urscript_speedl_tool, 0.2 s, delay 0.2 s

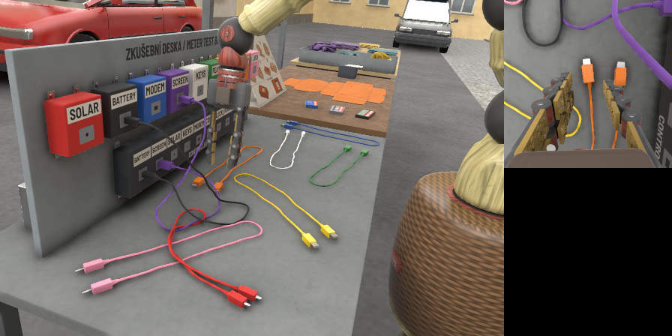R -42 358 882, -5 98 -22, -96 1 27, 40. Base. Camera 435, 3 39 92, 100 -8 0

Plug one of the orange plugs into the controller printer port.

speedl(in_tool([-0.001, 0.000, 0.004, -0.01, 0.00, -0.01]), a=5)
rq_move(178)
set_base([0.000, 0.000, 0.00])
